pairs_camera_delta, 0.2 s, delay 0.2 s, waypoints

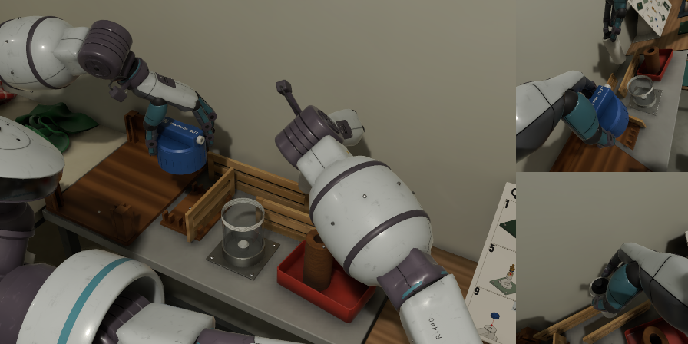R 117 -66 1213, -28 16 95, 91 -26 31, 31, tips 22 23 153, 22 92 155, 9 56 78. L -164 -62 1283, 0 78 63, -94 21 -26, 93, tips 22 -3 154, 30 -119 155, 6 -115 155. Camera 983, 0 -78 -62

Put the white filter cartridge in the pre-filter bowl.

R: position x=-56 y=+8 z=-10 rotation rx=+0.2 ry=-14.4 rz=-10.6 grip=-15 thumb thumb_x=+2 thumb_y=+20 thumb_z=-3 index index_x=+3 index_y=-19 index_z=-3 middle middle_x=+0 middle_y=+0 middle_z=+0 | L: position x=+0 y=+0 z=-1 rotation rx=+0.4 ry=+0.0 rz=-0.3 grip=-15 thumb thumb_x=+3 thumb_y=-38 thumb_z=-3 index index_x=-1 index_y=+17 index_z=+2 middle middle_x=+0 middle_y=+13 middle_z=-2
